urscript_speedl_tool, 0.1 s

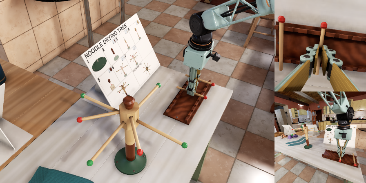R 251 813 904, 0 100 0, -52 0 -86, 8. Camera 856, 0 67 74, 100 0 0

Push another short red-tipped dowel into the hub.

speedl(in_tool([-0.015, 0.017, -0.062, 0.00, 0.00, -0.18]), a=5)
rq_move(255)
